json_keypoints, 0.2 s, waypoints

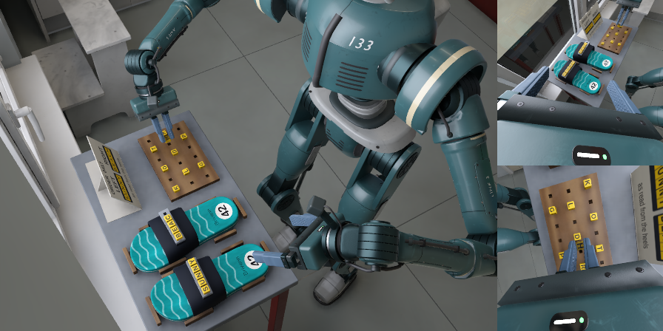R 383 -288 70, 8 45 -89, 98 -19 0, 14. L 438 199 294, 31 -72 -62, -95 -19 -26, 110. Base. Camera 772 495 1179, -37 -43 -83, -77 64 1
{"right": {"points": [373.3, -342.9, 176.9, 366.6, -285.3, 70.5, 400.3, -291.7, 70.5]}, "left": {"points": [401.1, 286.2, 367.7, 376.7, 187.4, 276.8, 500.0, 211.6, 310.3]}, "base": [0.0, 0.0, 0.000]}

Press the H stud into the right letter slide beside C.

{"right": {"points": [451.1, -245.4, 229.9, 451.1, -189.0, 123.5, 471.0, -192.8, 123.5]}, "left": {"points": [401.6, 286.4, 367.8, 377.2, 187.6, 276.8, 500.4, 211.8, 310.4]}, "base": [-0.6, 0.0, 0.000]}
